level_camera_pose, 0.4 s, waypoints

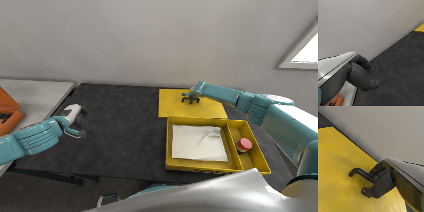R 225 599 549, 0 100 0, 18 0 98, 37, tips 16 19 124, 21 71 126, 4 71 125. L -336 441 287, -6 96 29, 19 29 -94, 31, tips 15 -24 124, 21 -70 125, 4 -70 125. Base. Head -11 50. Camera 635, 0 77 64, 100 0 0
R556650387500600500518500598037t500500500i500500500m500500500 L416610322494596529519529406031t500500500i500500500m500500500 B500500500 E500500

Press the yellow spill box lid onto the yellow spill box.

R556649387500600500518500598023t499507500i500491500m500492500 Li500501499 E501500
